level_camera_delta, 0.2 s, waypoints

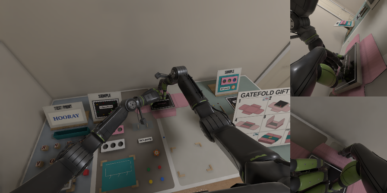R 107 595 544, -13 96 -23, -21 20 96, 93, tips 15 -9 124, 20 98 127, 4 102 125, -13 103 122, -28 101 104. L 70 590 481, 29 80 53, -83 48 -28, 18, tips 14 -32 123, 21 -64 125, 4 -65 125, -12 -65 121, -27 -67 109. Base. Head -7 49. Camera 1425, 0 76 65, 100 0 0

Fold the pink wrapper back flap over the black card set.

R497498513500500500500t500499500i500504499m500500500r500500500l500500500 L498523496497501501532t512532502i500500500m500500500r500500500l500500500 B500500500
